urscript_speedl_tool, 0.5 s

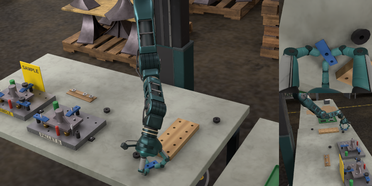R -42 1084 1211, 0 100 0, 50 0 86, 32, tips 0 -24 134, 22 13 135, -20 12 134. Base. Camera 1080, -4 52 85, 100 8 0

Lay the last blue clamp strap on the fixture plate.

speedl(in_tool([0.093, 0.000, -0.090, 0.00, 0.00, 0.27]), a=5)
rq_move(226)
set_thumb([0.000, 0.000, 0.000])
set_index([0.000, 0.000, 0.000])
set_middle([0.000, 0.000, 0.000])
set_base([0.000, 0.000, 0.000])
